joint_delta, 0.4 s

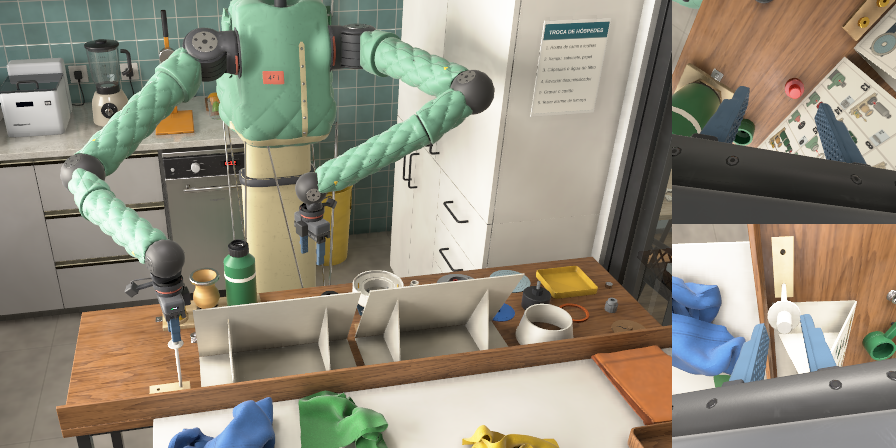R joints 52 47 -58 82 65 -89 108, 859 -411 1019, 0 0 -100, -98 -18 0, 33. L joints 92 23 -120 115 78 -62 -152, 598 -17 1032, 0 0 -100, 92 40 0, 68. Torso joints 931. Base. Camera 2303 -352 2081, -85 20 -48, 23 97 1

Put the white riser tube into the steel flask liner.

R491496499493494511497500 L500500500500500500500500 B500500500
